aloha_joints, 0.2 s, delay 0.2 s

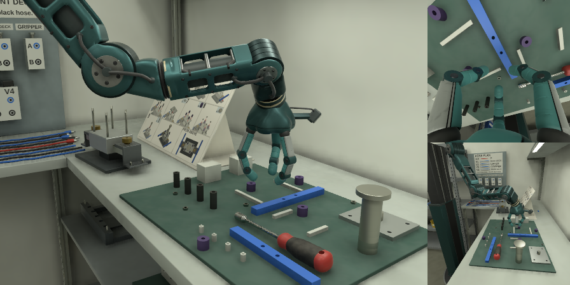R joints 30 29 71 36 -81 118, 537 -191 78, 0 1 -100, -84 -54 0, 44, tips 0 -30 152, 26 15 153, -26 15 153. Torso joints 805. Base. Camera -9 -811 361, 53 81 -26, 83 -55 0
[0.526, 0.507, 1.238, 0.625, -1.422, 2.051, 0.30, 0.000, -0.030, 0.152, 0.026, 0.015, 0.153, -0.026, 0.015, 0.153, 0.805, 0.000, 0.000, 0.000]

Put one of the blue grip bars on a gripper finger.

[0.547, 0.524, 1.202, 0.614, -1.394, 2.045, 0.30, 0.000, -0.030, 0.153, 0.026, 0.015, 0.153, -0.027, 0.015, 0.153, 0.805, 0.000, 0.000, 0.000]
